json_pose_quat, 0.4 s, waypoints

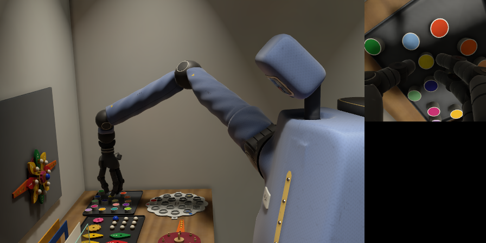R 594 -928 53, 0 -1 -100, -69 72 0, 32, tips 0 -28 177, 15 26 178, -15 26 178. Base. Camera 523 941 707, -15 -97 -18, -99 15 -4
{"arm": {"position": [0.594, -0.928, 0.053], "rotation": [0.002, 0.372, -0.928, 0.003], "gripper": 0.032, "thumb": [0.000, -0.028, 0.177], "index": [0.015, 0.026, 0.178], "middle": [-0.015, 0.026, 0.178]}, "base": [0.000, 0.000, 0.000]}

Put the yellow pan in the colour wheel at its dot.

{"arm": {"position": [0.595, -0.929, 0.031], "rotation": [0.003, 0.372, -0.928, 0.003], "gripper": 0.031, "thumb": [0.000, -0.027, 0.177], "index": [0.015, 0.027, 0.178]}}
